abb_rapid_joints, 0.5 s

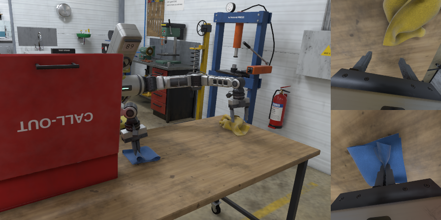R joints 92 34 -95 95 -85 76 68, 469 -95 24, 2 17 -98, -12 -98 -17, 3. L joints 106 64 -102 57 92 -86 -26, 511 547 106, 16 6 -98, 32 94 11, 76. Torso joints 292. Base. Camera 1470 -650 573, -78 55 -28, 56 83 5
T_ROB_R: MoveAbsJ [91.8,34.0,-95.3,95.1,-85.1,76.3,67.7], vmax, fine, tool0;
T_ROB_R: g_MoveTo 3.3;
T_ROB_L: MoveAbsJ [105.7,63.5,-102.1,57.1,92.5,-85.7,-26.2], vmax, fine, tool0;
T_ROB_L: g_MoveTo 75.7;
Set_torso [292.0];
Set_base [0.0,0.0,0.0];

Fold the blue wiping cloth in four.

T_ROB_R: MoveAbsJ [92.9,32.0,-96.9,94.1,-85.9,79.6,68.8], vmax, fine, tool0;
T_ROB_R: g_MoveTo 25.8;
Set_base [0.0,-0.1,0.0];
